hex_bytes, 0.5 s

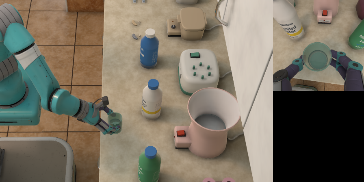R -42 1225 830, 73 67 13, 17 0 -99, 39, tips 0 -29 122, 10 25 123, -10 25 123. Camera 1343, 2 79 62, 100 -3 0

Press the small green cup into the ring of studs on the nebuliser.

D0E74D54D7B27FE850C4E800800800800800800800800800
